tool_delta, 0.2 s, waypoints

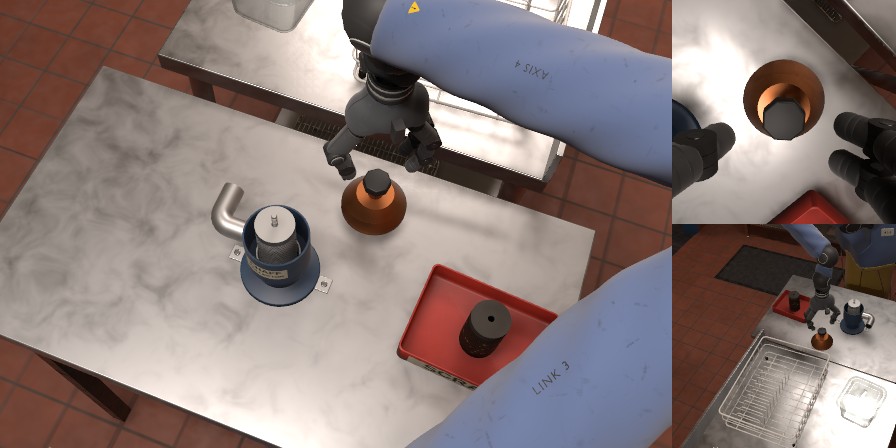R 83 919 557, 0 100 0, 96 0 29, 71, tips 0 -48 177, 15 46 178, -15 46 178. Camera 1918, 2 90 44, 100 -2 0

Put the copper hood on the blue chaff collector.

R500499504500500500498t500502500i500498500m500498500
